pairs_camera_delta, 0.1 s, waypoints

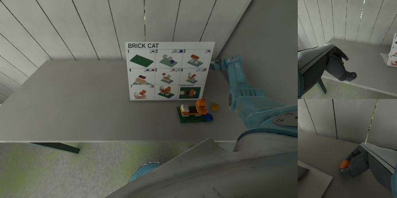R 328 -196 718, -63 48 60, -6 -81 59, 15, tips 15 24 124, 15 65 125, 7 44 66. L -459 95 248, 61 11 78, 50 71 -50, 34, tips 15 -13 124, 15 -80 125, 6 -44 74. Base. Camera 486, 0 -58 -81

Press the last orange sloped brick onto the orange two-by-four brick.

R: position x=+0 y=-12 z=-16 rotation rx=+0.5 ry=+0.4 rz=-0.3 grip=-15 thumb thumb_x=+2 thumb_y=+24 thumb_z=-7 index index_x=+4 index_y=-22 index_z=-8 middle middle_x=+0 middle_y=+0 middle_z=-2 | L: position x=-1 y=+0 z=-1 grip=+1 thumb thumb_x=+0 thumb_y=+1 thumb_z=+0 index index_x=+0 index_y=-1 index_z=+0 middle middle_x=+0 middle_y=+0 middle_z=-1 | base forward=+0 left=+0 turn_left=+0.0
